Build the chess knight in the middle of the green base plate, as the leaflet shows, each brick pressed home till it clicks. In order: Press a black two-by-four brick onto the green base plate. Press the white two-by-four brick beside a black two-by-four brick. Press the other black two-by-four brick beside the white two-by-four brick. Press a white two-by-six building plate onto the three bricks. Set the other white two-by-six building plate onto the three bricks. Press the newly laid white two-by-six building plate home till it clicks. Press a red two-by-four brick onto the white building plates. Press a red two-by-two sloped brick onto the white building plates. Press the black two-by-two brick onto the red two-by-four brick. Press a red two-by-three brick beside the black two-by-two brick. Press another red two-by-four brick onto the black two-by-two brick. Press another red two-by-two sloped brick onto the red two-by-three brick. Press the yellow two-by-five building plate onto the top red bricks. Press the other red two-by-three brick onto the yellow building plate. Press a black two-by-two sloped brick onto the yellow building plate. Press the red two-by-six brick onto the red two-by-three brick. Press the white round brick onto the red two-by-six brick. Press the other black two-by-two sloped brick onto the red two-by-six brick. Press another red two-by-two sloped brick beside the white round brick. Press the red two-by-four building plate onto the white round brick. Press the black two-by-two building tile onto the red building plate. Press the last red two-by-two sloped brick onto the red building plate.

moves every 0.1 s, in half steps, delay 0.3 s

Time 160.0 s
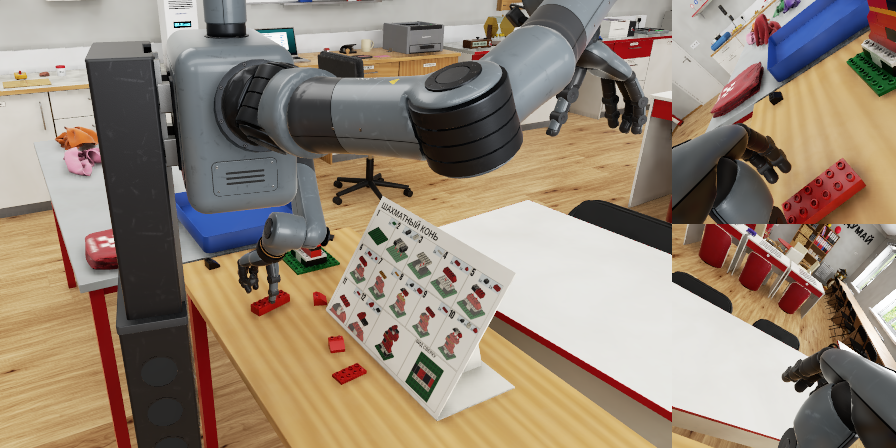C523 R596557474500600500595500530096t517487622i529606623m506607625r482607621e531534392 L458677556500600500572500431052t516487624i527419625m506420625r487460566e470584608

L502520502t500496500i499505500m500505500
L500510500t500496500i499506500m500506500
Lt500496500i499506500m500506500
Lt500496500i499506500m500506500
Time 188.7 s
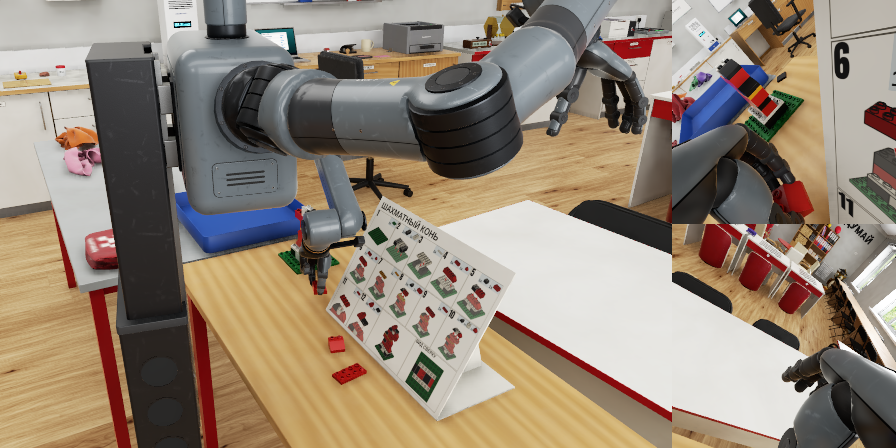C523 R596557474500600500595500530096t517487622i529606623m506607625r482607621e531534392 L490672566500600500529500404026t516476623i525435625m506434624r487460562e478575610

L474402549500430502500
L469410566500428502500
L473424583500428500500r500499499
L478438600502430500500
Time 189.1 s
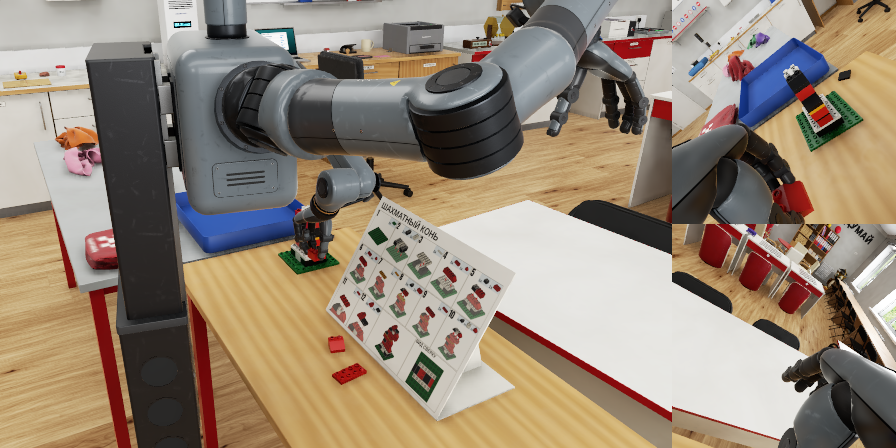C523 R596557474500600500595500530096t517487622i529606623m506607625r482607621e531534392 L487650571500600500570500429026t516476623i525435625m506434624r487459558e466561619

L488452614502428502500
L497466619500430502500
L501486624500430500500
L495504623500432500500
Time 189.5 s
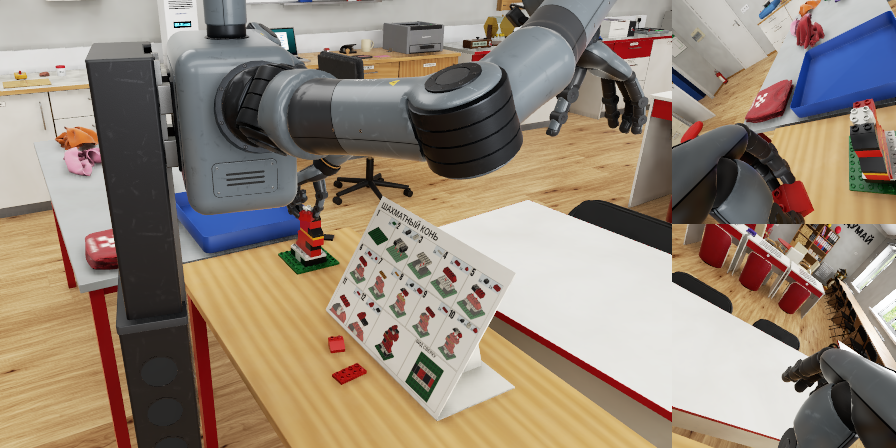C523 R596557474500600500595500530096t517487622i529606623m506607625r482607621e531534392 L481635590500600501597500474026t516476623i525435625m506434624r487458557e445540622

L487522609500440500500
L480536588500450500500
L481542558502464500500
L487538532502478500500
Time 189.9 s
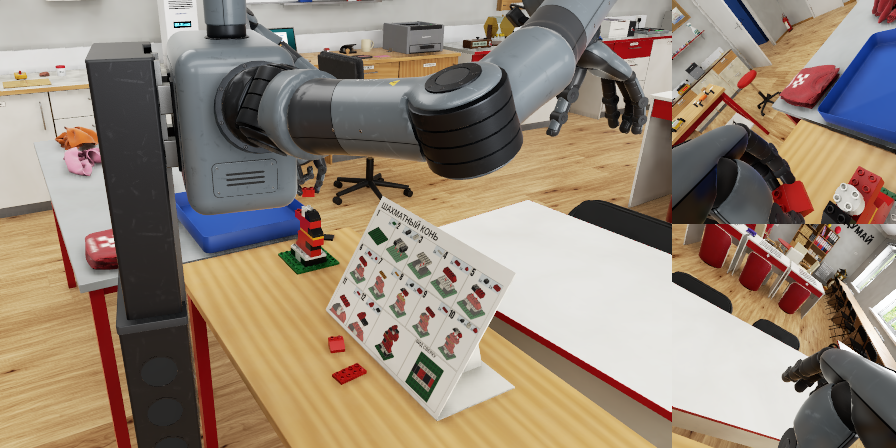C523 R596557474500600500595500530096t517487622i529606623m506607625r482607621e531534392 L481633616500600500597500526026t516476623i525435625m506434624r487458557e438535621

L494528513502488500500
L498520502
L500510498
L500504498500502498500
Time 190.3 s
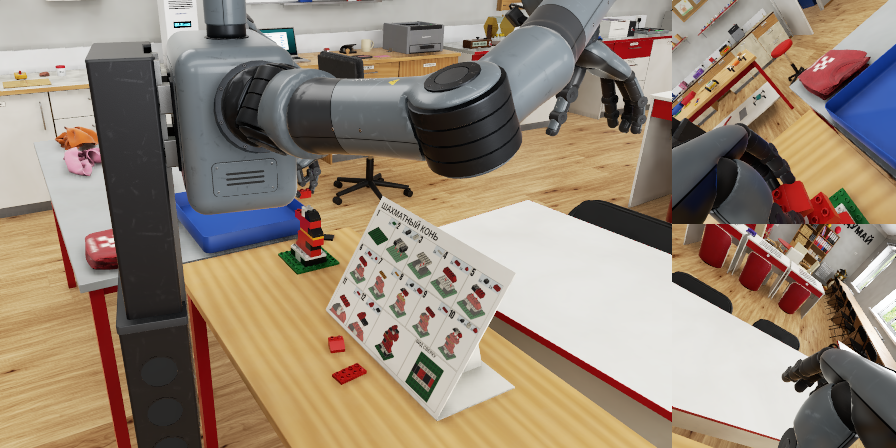C523 R596557474500600500595500530096t517487622i529606623m506607625r482607621e531534392 L477641627499600500588501548026t516476623i525435625m506434624r487458557e439539622

L500500500
hold
L500500500
L496508499500496500500
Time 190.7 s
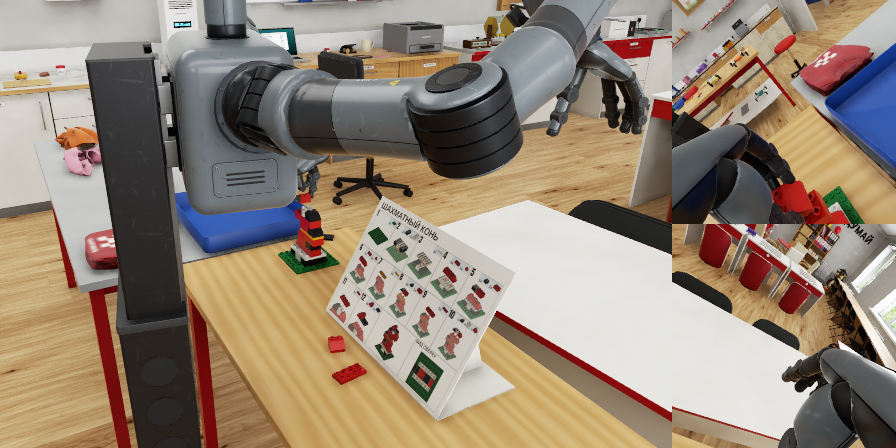C523 R596557474500600500595500530096t517487622i529606623m506607625r482607621e531534392 L477643627500600500587500549026t516476623i525435625m506434624r487458557e439539622

L494516501502494500500
L496520499
L498520498500498500500
L500516498
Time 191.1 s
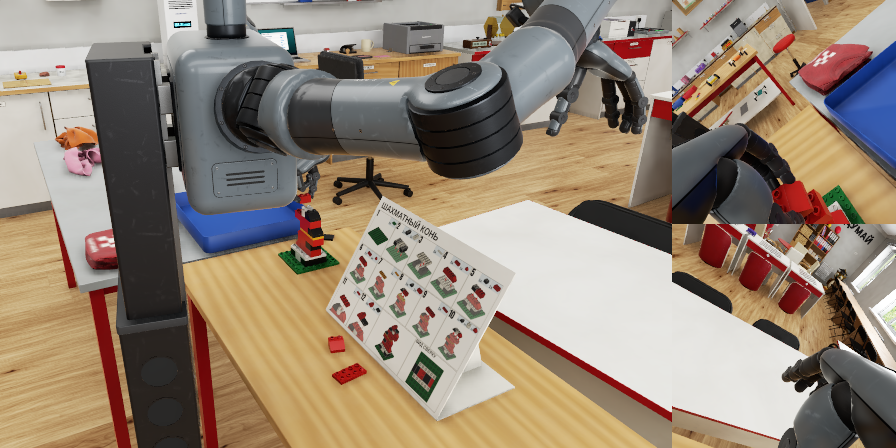C523 R596557474500600500595500530096t517487622i529606623m506607625r482607621e531534392 L477644627500600500586500550026t516476623i525435625m506434624r487458557e439540622

L500514498
L500512498
L500510500
L502512500
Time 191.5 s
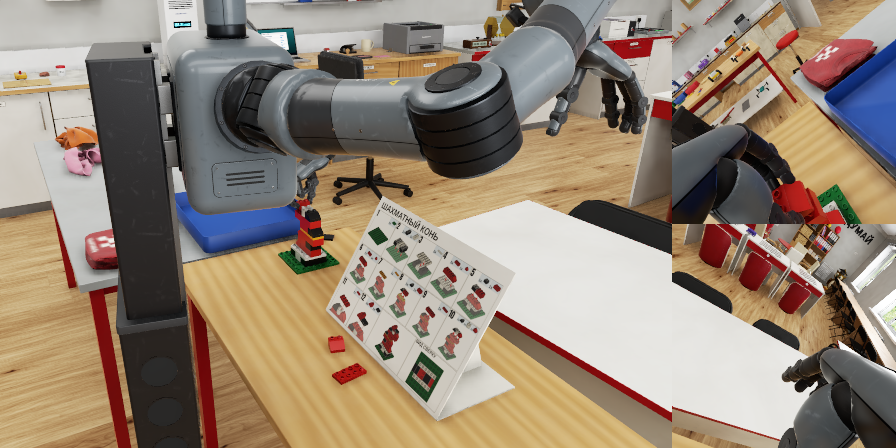C523 R596557474500600500595500530096t517487622i529606623m506607625r482607621e531534392 L477648627500600501586500551026t516476623i525435625m506434624r487458557e440542622

L502514500
L502518500
L502520502
Le510504500
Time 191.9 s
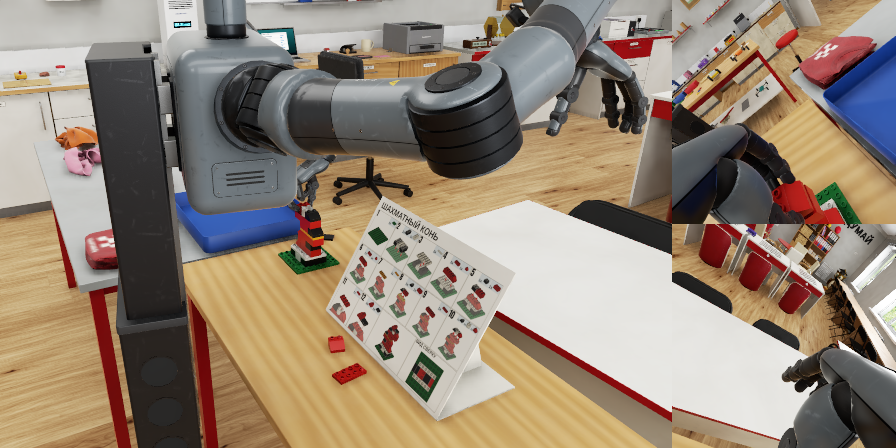C523 R596557474500600500595500530096t517487622i529606623m506607625r482607621e531534392 L477650627500600501586500551025t517476623i525435625m506434624r487458557e440543622

hold
hold
hold
L500506500t503476493i499514496m500511496
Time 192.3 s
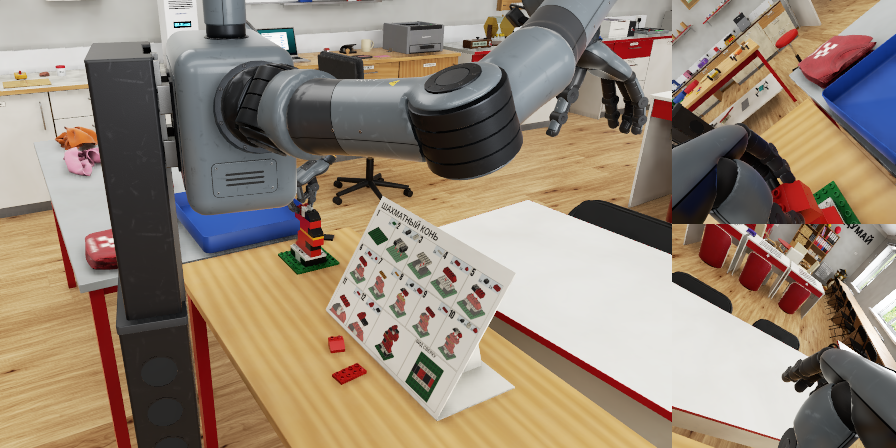C523 R595557474500600500595500530096t517487622i529606623m506607625r482607621e531534392 L477651627500600501586500552025t517476623i525435625m506434624r487458557e442544622

L500500500t501492499i500505499m500504499
L500500500t500501500i500499500m500499500
L500498500t500501500i500499500m500499500
L500488500t500501500i500498500m500498500
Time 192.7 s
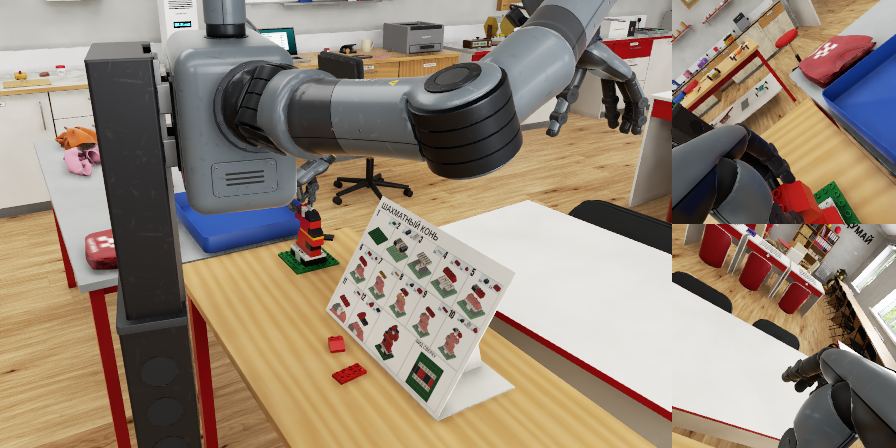C523 R596557474500600500595500530096t517487622i529606623m506607625r482607621e531534392 L477650627500600501586500551026t517477623i525434625m506434624r487458557e441543622

L500474500t500501500i500498500m500498500
L500462500t500504500i501493500m500495500r500501501
L500460500t500508500i501489500m500490500r500501505
L500474500t500506500r500501505
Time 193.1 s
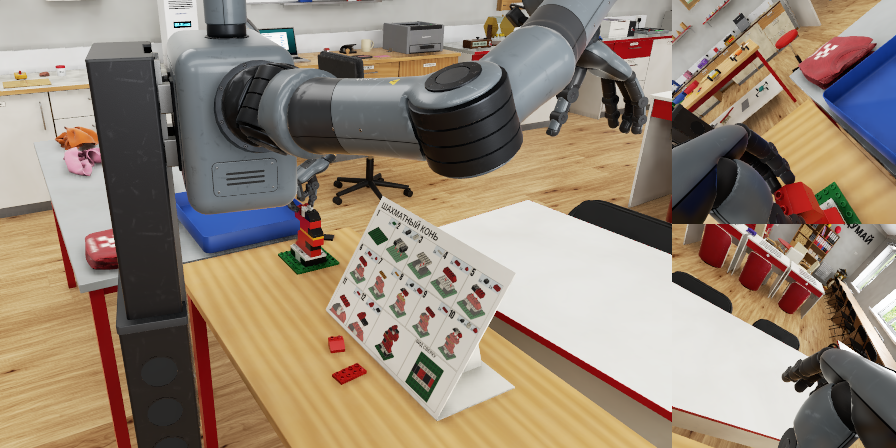C523 R596557474500600500595500530096t517487622i529606623m506607625r482607621e531534392 L477648627500600501586499551031t517479623i525432625m506431625r487458557e440541622

Lr500501506
Lr500501505
hold
Lr500500502
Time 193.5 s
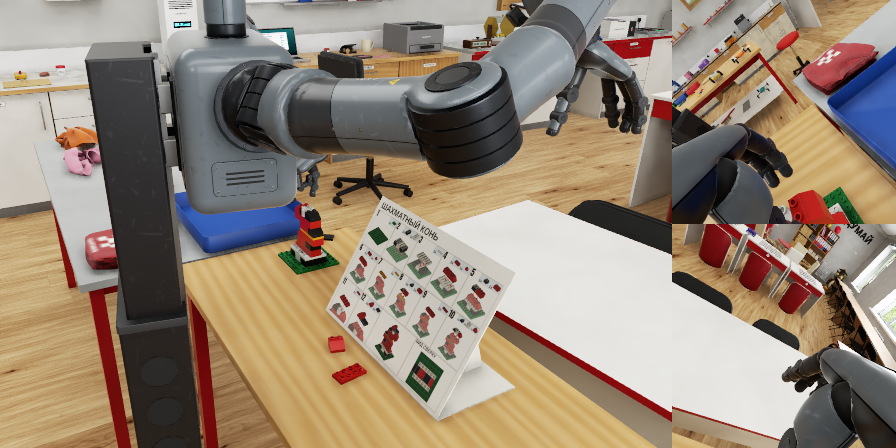C523 R596557474500600500595500530096t517487622i529606623m506607625r482607621e531534392 L477642626500600501586499551047t517485624i526422625m506422625r487459562e439538622

Lt500503501i500496501m500504498
Lt500511501i501487501m500520488
Lt500520500i502481500m500532469
Lt501522498i502482499m500527460
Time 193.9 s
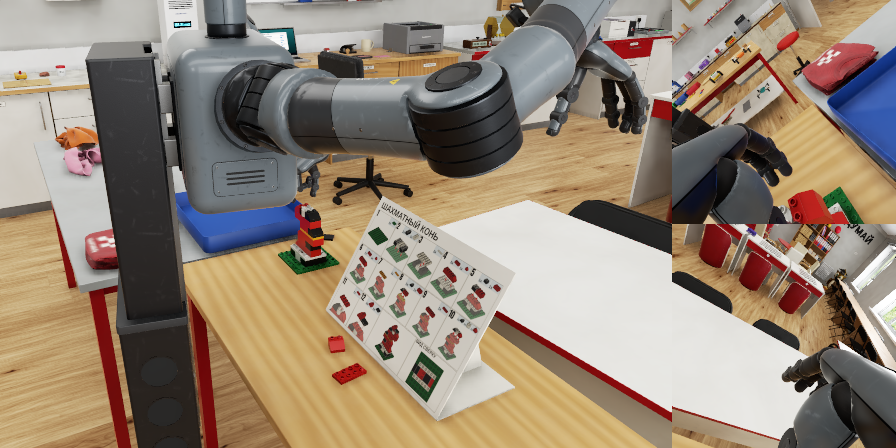C523 R596557474500600500595500530096t517487622i529606623m506607625r482607621e531534392 L477642627500600501586500551049t516487624i527420625m506422624r487460566e439538622

Lt500516497i501486497m500514469r500500501
Li501493498m500503482
Lt500503499m500501492
hold
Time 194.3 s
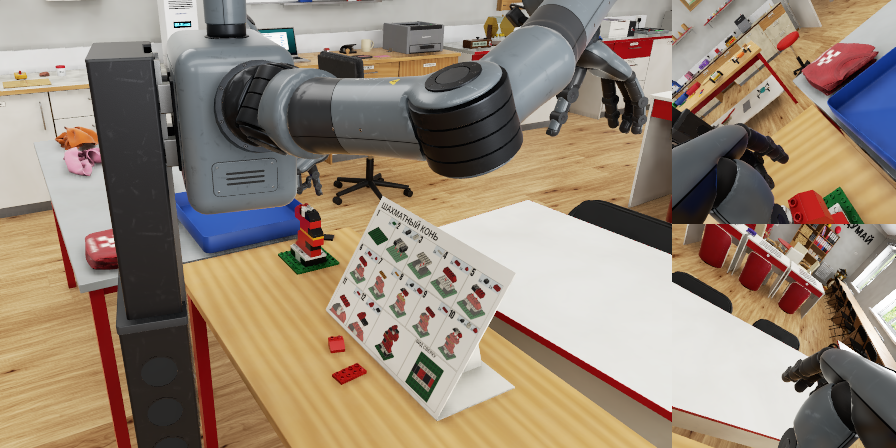C523 R596557474500600500595500530096t517487622i529606623m506607625r482607621e531534392 L477642627500600501586500551067t517510623i529398625m506455584r487460566e439538622

Lm500500498
L498498500t500491502i499507502m500500499
L491494494500496500500t500485502i499513501
L482492487500492500500t500484498i498515499
L472496475500480500500t500488494i499511496
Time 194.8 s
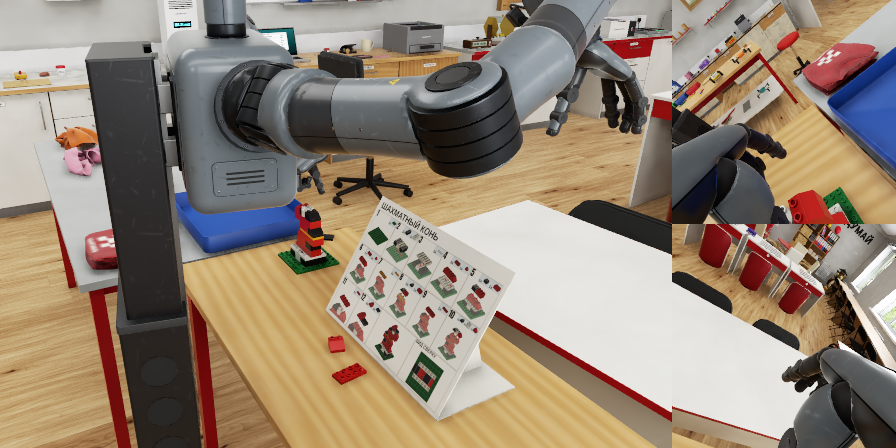C523 R596557474500600500595500530096t517487622i529606623m506607625r482607621e531534392 L477642627500600501586500551071t517513622i529395624m506456576r487460567e439538622

L465500466500466500500t500489488i499510489
L462506447500454500500t500488487i499511486
L463514429498444500500t500489490i499510489
L471522412498438500500t500490495i499510495
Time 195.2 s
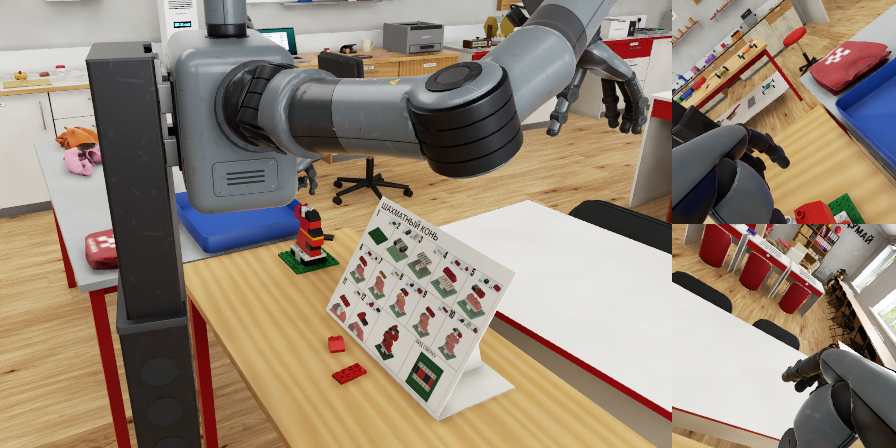C523 R596557474500600500595500530096t517487622i529606623m506607625r482607621e531534392 L472641623500600501580499561042t517493619i527413622m506456575r487460567e434534620

L485526400500434500500t500493498i499510498
L503530391500432498500i499506499
L516532385498432498500i499505500
L526532385498434498500i500502500
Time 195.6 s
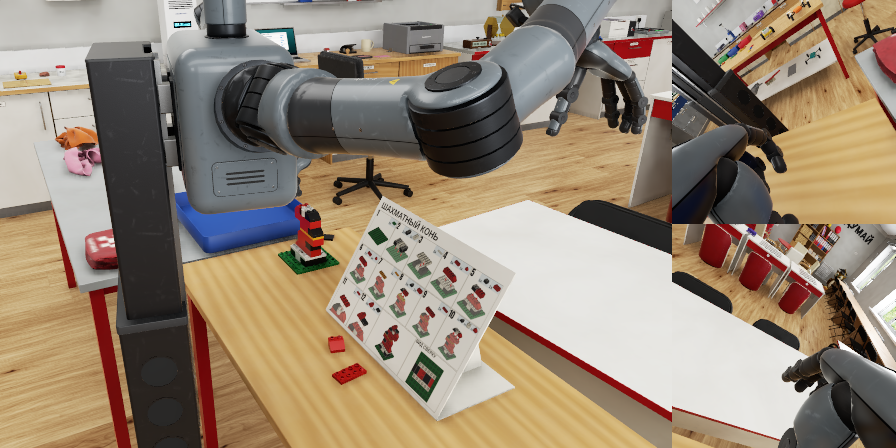C523 R596557474500600500595500530096t517487622i529606623m506607625r482607621e531534392 L466644609500600501553499585024t517481608i526426610m506456575r487460567e430530619

L535534384498434500500t500499500
L545534384498438498500t500497500
L548532386500444498500t501499499i500503499r500500499
L552532387500448498500t500499500i500501500r500500499
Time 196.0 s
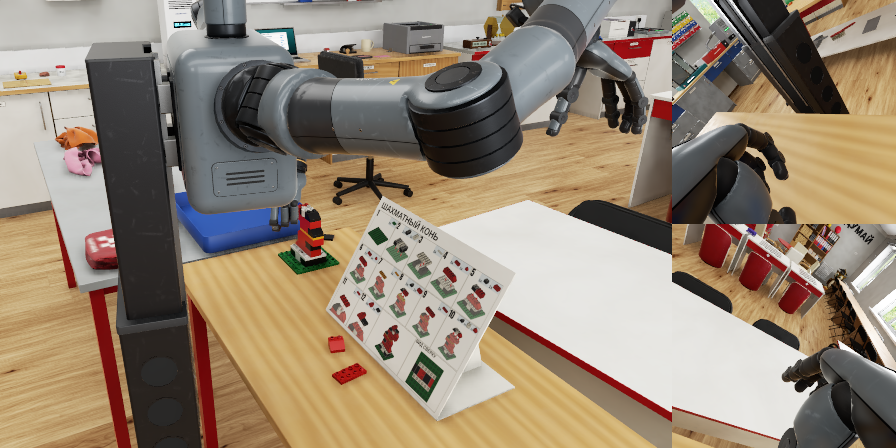C523 R596557474500600500595500530096t517487622i529606623m506607625r482607621e531534392 L470652582499600501500499600015t517476607i526434609m506456575r487460567e429533619

L556532387500452498500t500499500i500502500
L559530386498456498500i500499501r500500501e590580510
L560528388498462498500r500500501e601584500
L556528391500466500500e596594485
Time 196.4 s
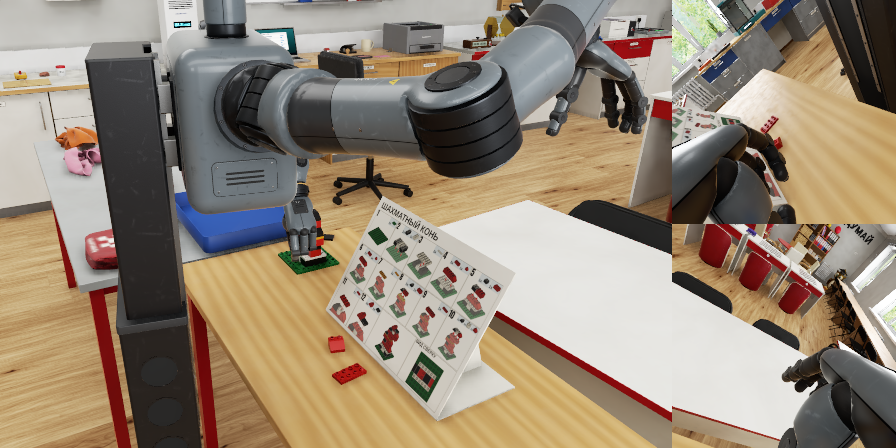C523 R595557474500600500595500530096t517487622i529606623m506607625r482607621e531534392 L480660558499600501459499591012t517475607i526435608m506456575r487460566e436548622

L554528389500470498500i500499500e592602468
L552530387500474498500
L552530389500478498500
L550530390500482498500e568596428
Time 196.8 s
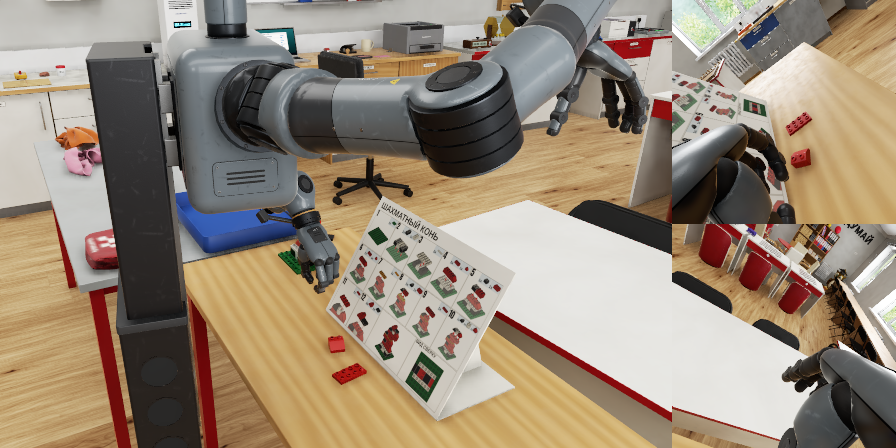C523 R596557474500600500595500530096t517487622i529606623m506607625r482607621e531534392 L492667535499600500435499576012t517474607i526434609m506456575r487460567e458567619

L545528396500486498500e559584424
L536526411500490498500e543568430
L526524427500494498500e530552440
L516520448e517534454
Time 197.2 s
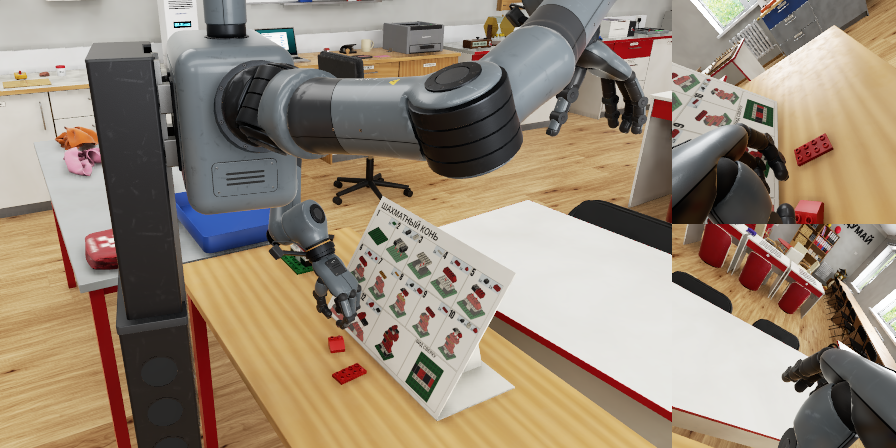C523 R596557474500600500595500530096t517487622i529606623m506607625r482607621e531534392 L502673514499600500425499566012t517474607i526434609m506456575r487460567e470583608

L507518469498498500500e507522469
L502510484e500512486
hold
L502500500
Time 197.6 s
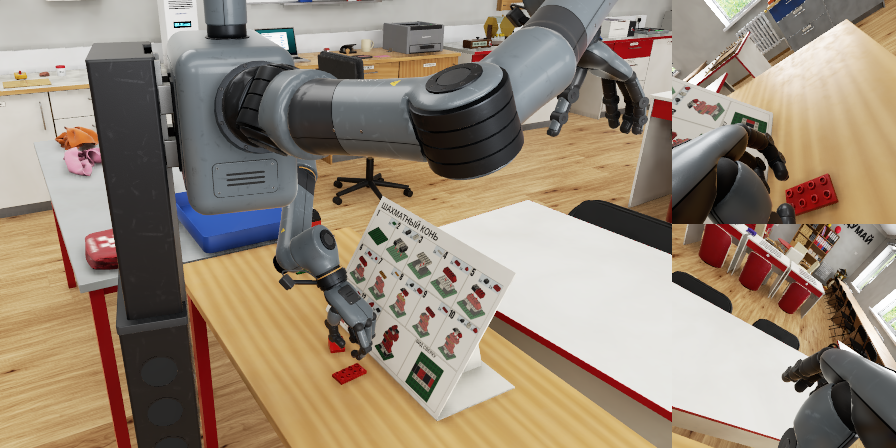C523 R596557474500600500595500530096t517487622i529606623m506607625r482607621e531534392 L508679498500600500421499562012t517474607i526434609m506456575r487460567e478596594

hold
hold
hold
L500508500
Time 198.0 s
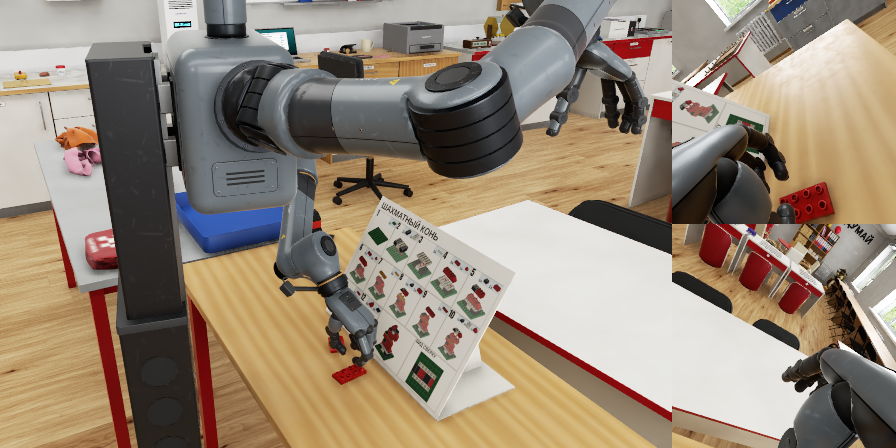C523 R596557474500600500595500530096t517487622i529606623m506607625r482607621e531534392 L509680496500600500421500561012t517474607i526434609m506456575r487460567e477596593

L500518500
L500528500500498500500
L500534500
L498530500
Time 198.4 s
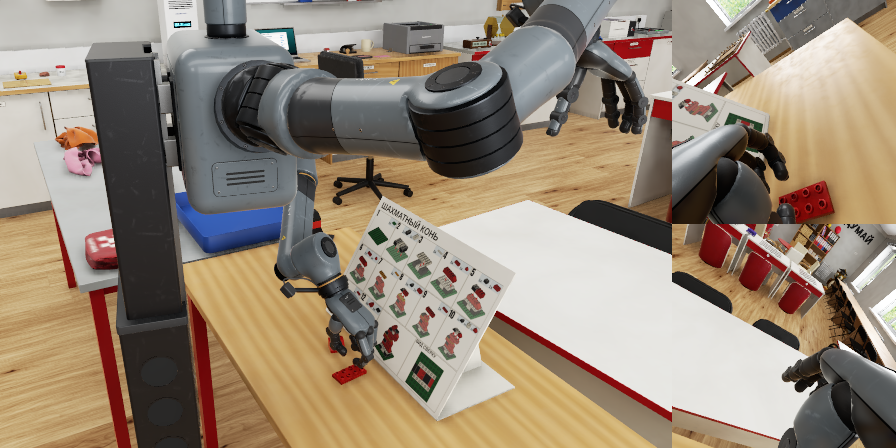C523 R596557474500600500595500530096t517487622i529606623m506607625r482607621e531534392 L509682496500600500421500561012t517474607i526434609m506456575r487460567e477597593

L498520500
hold
L500502500
hold
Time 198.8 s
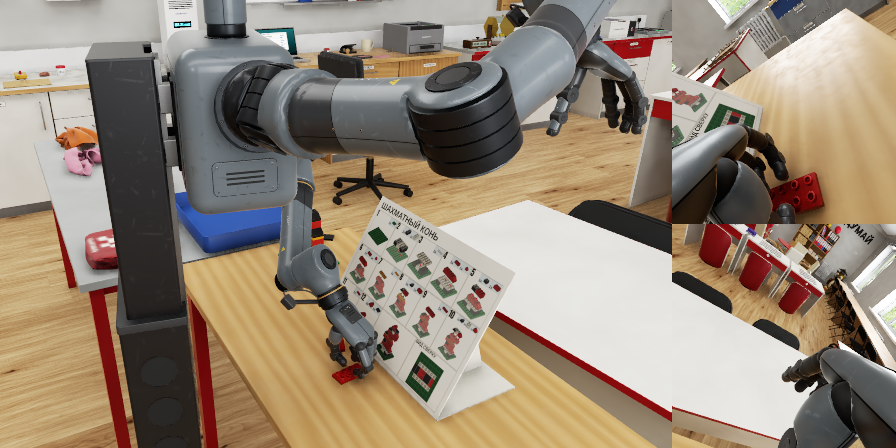C523 R596557474500600500595500530096t517487622i529606623m506607625r482607621e531534392 L509688496500600500421500561012t517474607i526434609m506456575r487460567e475600590

hold
L500500500t500495500i500505500
hold
Li500505500
Li500505500
Lt500501499i500502498m500500499r500500499
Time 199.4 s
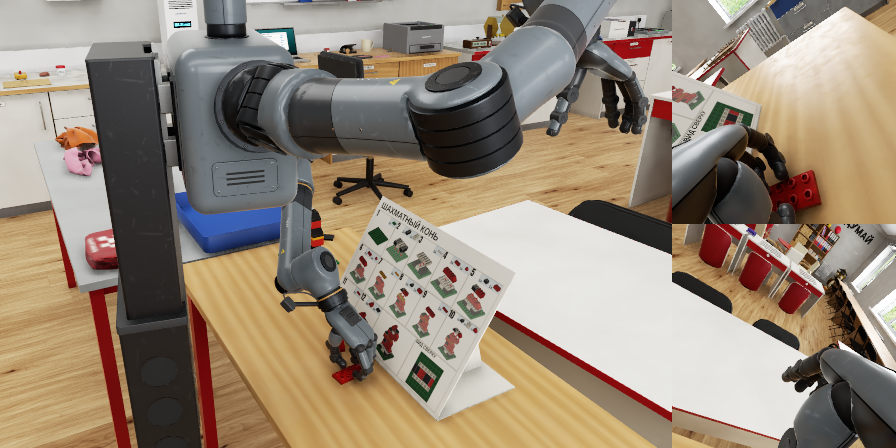C523 R596557474500600500595500530096t517487622i529606623m506607625r482607621e531534392 L509688496500600500421500561009t517471607i525436609m506456575r487460567e475600590

Lt501499498i500504497m500500497r500500497
L500494500i500503498
L500480500t501496499i500503499m500500497r500500497
L499468506i500504499m500500497r500500497e512482514
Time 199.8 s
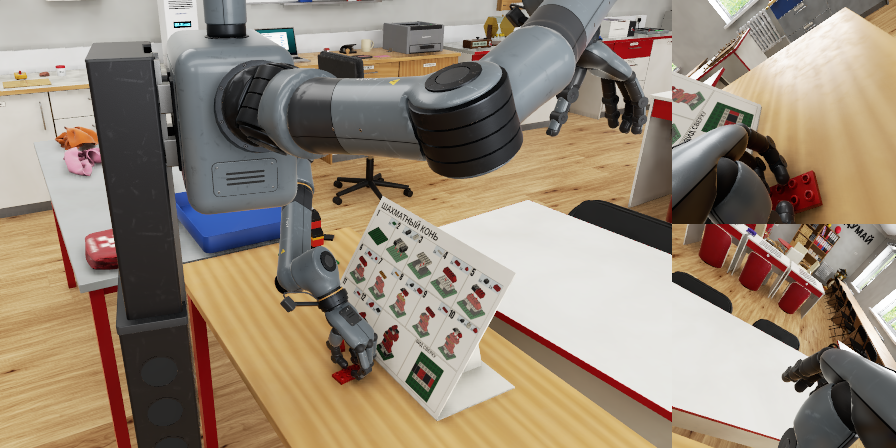C523 R596557474500600500595500530096t517487622i529606623m506607625r482607621e531534392 L509688496500600500421500561007t517471607i525439609m506456574r487460567e475600590

L496460514500502500500m500500497r500500497
L491460531500506500500t501496499m500500497r500500497
L485462554500510500500
L477462579500516500500i500505498m500500497r500499498e483432570
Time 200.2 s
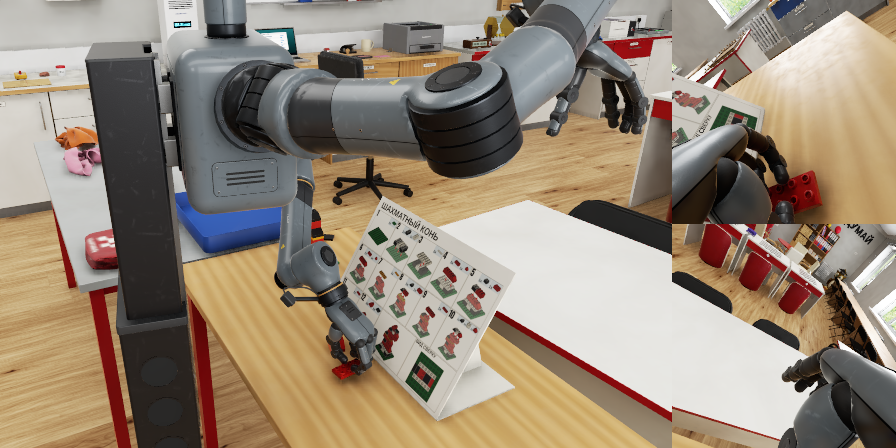C523 R596557474500600500595500530096t517487622i529606623m506607625r482607621e531534392 L508683497500600500421500561007t517471607i525439609m506456570r487460562e476597593

L470460599500522500500e473412579
L468458610500526500500e459398579
L467458616500528500500m500500499r500499499e446388570
L469460619500532502500e438384559
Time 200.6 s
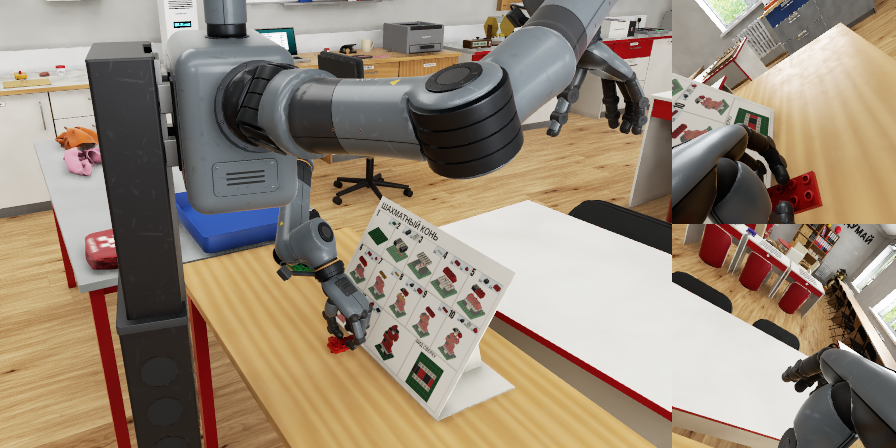C523 R596557474500600500595500530096t517487622i529606623m506607625r482607621e531534392 L505675510500600500427500568007t517471608i525439609m506456567r487459560e472583608

L469460619502536502500e437386543
L469460619500540502500e439388529
L471460621500542502500e445396516
L471462621500546502500e448408506
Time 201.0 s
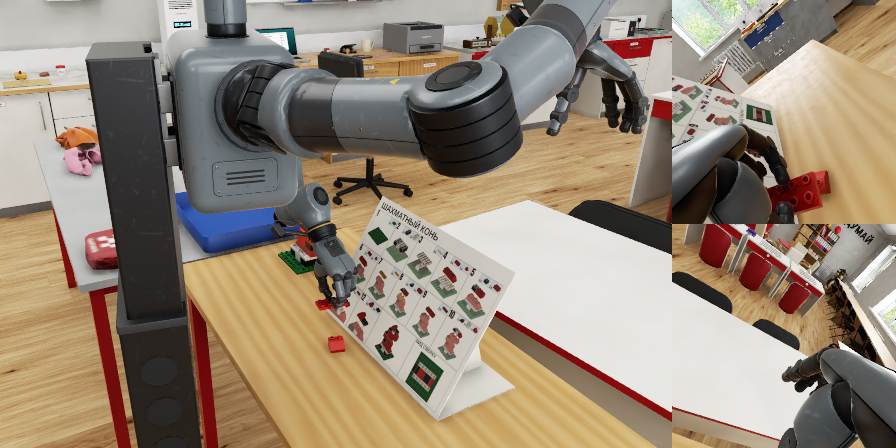C523 R596557474500600500595500530096t517487622i529606623m506607625r482607621e531534392 L498665535500600500444500583007t517471608i525440609m506456566r487458558e459559621

L471464621500548502500
L473462619500550502500
L474462624502554502500
L474464624502558502500
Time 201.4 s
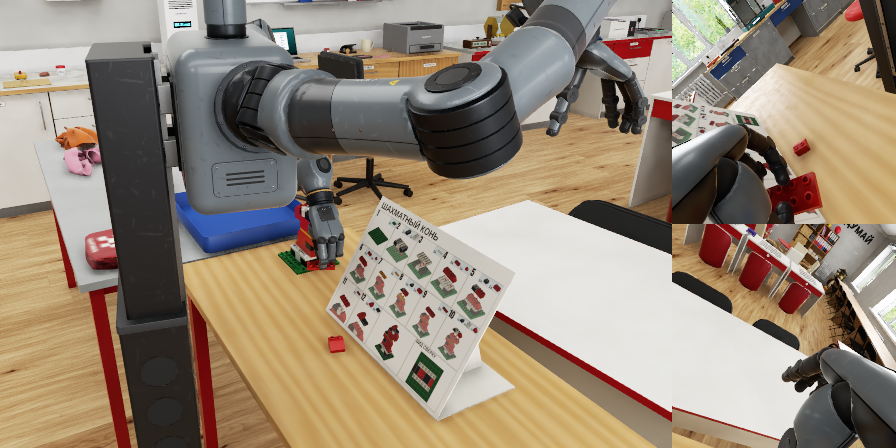C523 R596557474500600500595500530096t517487622i529606623m506607625r482607621e531534392 L492657558501600500469500595007t516471608i525440609m506456566r487458558e449543623

L476464626502562502500
L480466624502564502500
L483470623501566504500
L486476611501560504500
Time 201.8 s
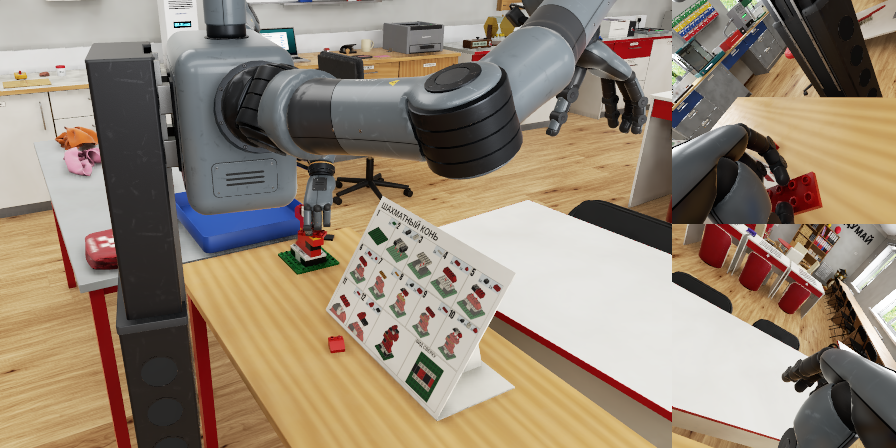C523 R596557474500600500595500530096t517487622i529606623m506607625r482607621e531534392 L486647586501600500513500599007t516471608i525440609m506456566r487458558e439532621

L491484594502552502500
L497498572502542502500
L500512549502530502500
L502520527502518502500
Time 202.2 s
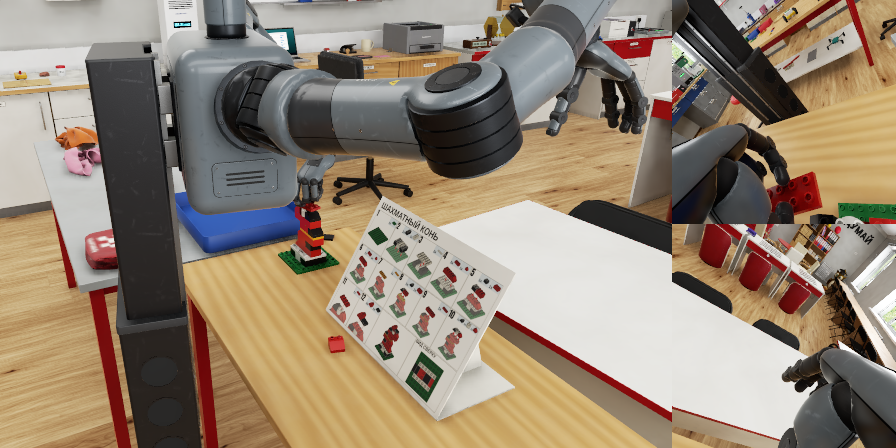C523 R596557474500600500595500530096t517487622i529606623m506607625r482607621e531534392 L482642608501600500551500586007t516471608i525440609m506456566r487458558e440531621

L500522510502508500500
L500516502
hold
L500500500500500500500
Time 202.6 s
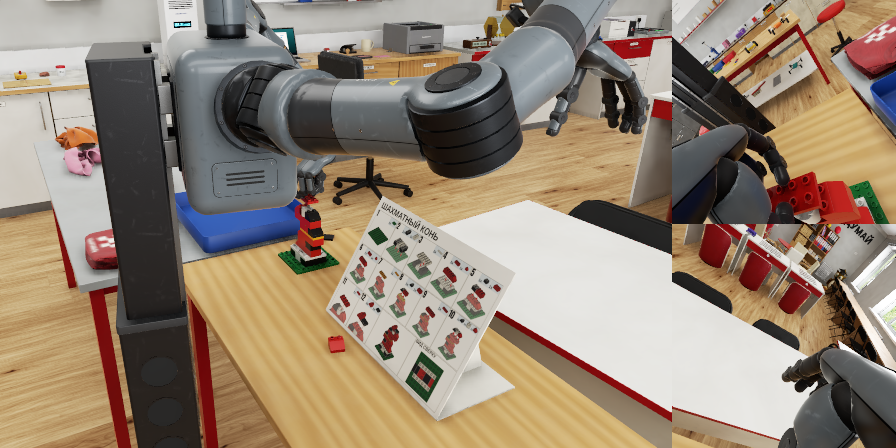C523 R596557474500600500595500530096t517487622i529606623m506607625r482607621e531534392 L482644620500600500570500571007t516471608i525440609m506456566r487458558e446534622

L500500500
hold
L498502498500498500500
L497506495498496498500t503495498
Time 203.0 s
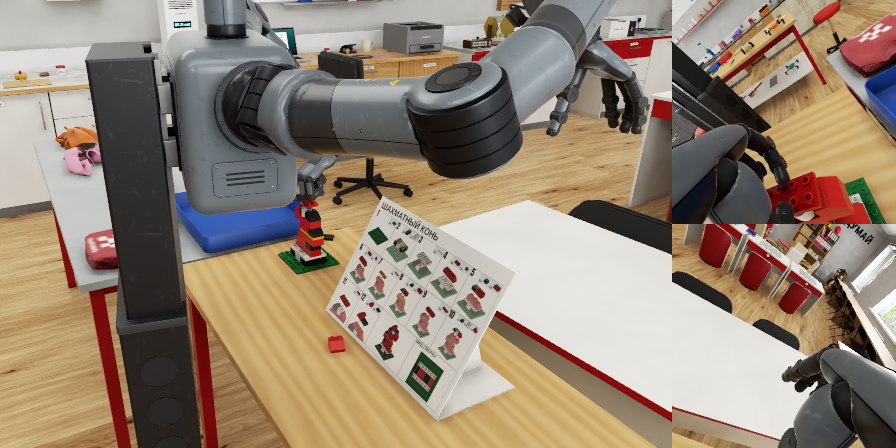C523 R596557474500600500595500530096t517487622i529606623m506607625r482607621e531534392 L482645620500600500570500571007t516471608i525440609m506456566r487458558e446534622

L497510495498496498500
L498510498
L500510500
L500510500
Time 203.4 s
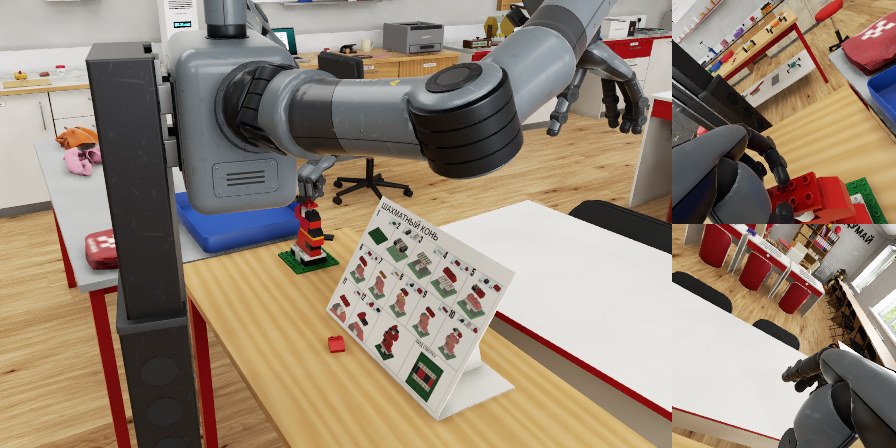C523 R596557474500600500595500530096t517487622i529606623m506607625r482607621e531534392 L481646619501600499569500572007t517471608i525440609m506456566r487458558e446535622

L500512500
L500518502
L502524502
L502528502
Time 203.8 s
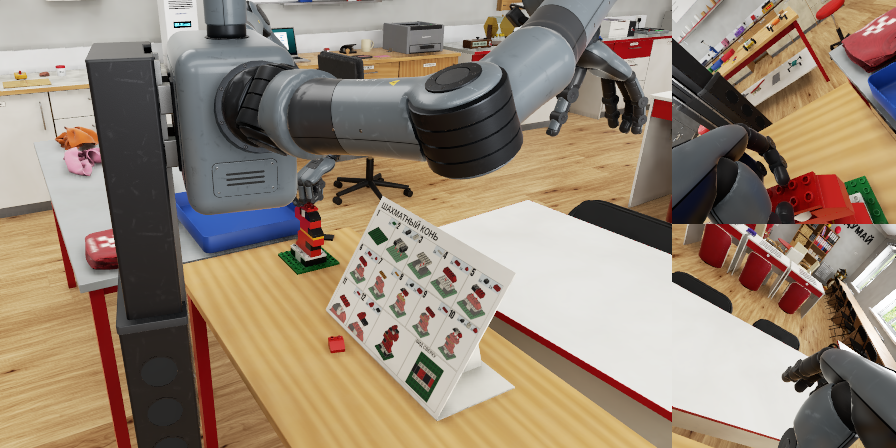C523 R596557474500600500595500530096t517487622i529606623m506607625r482607621e531534392 L481648619501600499569500573007t517471608i525440609m506456566r487458558e447536622

L502526502
L502528502t501496500
L502530502
hold
